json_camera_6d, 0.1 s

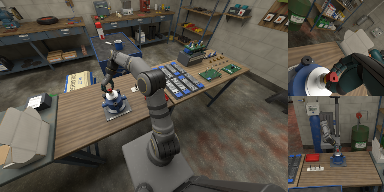R -226 -40 636, 0 63 78, -72 54 -44, 22, tips 13 21 104, 20 54 105, 5 57 106. Base. Camera 660, 0 -63 -78
{"arm": {"position": [-0.226, -0.040, 0.636], "rotation": [0.697, 0.558, -0.449, -0.717, 0.545, -0.435], "gripper": 0.022, "thumb": [0.013, 0.021, 0.104], "index": [0.020, 0.054, 0.105], "middle": [0.005, 0.057, 0.106]}, "base": [0.000, 0.000, 0.000]}

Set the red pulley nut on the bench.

{"arm": {"position": [-0.226, -0.047, 0.629], "rotation": [0.696, 0.559, -0.451, -0.718, 0.543, -0.436], "gripper": 0.007, "thumb": [0.012, 0.036, 0.100], "index": [0.019, 0.046, 0.103], "middle": [0.005, 0.049, 0.103]}, "base": [0.000, 0.000, 0.000]}
